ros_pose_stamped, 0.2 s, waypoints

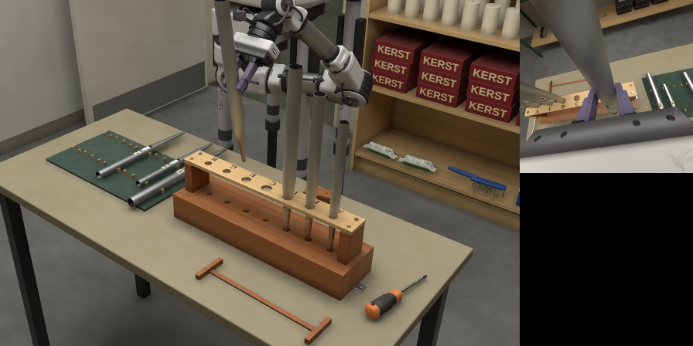R 552 250 353, 74 0 -67, 0 -100 0, 31. Base. Camera 1604 1139 933, -68 -52 -51, -62 79 1
pose: {position: {x: 0.5516, y: 0.2503, z: 0.3528}, orientation: {x: -0.914, y: 0.000, z: -0.405, w: 0.000}}
gripper: {position: 0.0311}
base: {forward: 0.0000, left: 0.0000, turn_left: 0.000}

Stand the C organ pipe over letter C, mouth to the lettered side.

pose: {position: {x: 0.5575, y: 0.3050, z: 0.3914}, orientation: {x: -0.884, y: 0.000, z: -0.468, w: 0.000}}
gripper: {position: 0.0247}
base: {forward: 0.0000, left: 0.0002, turn_left: 0.000}
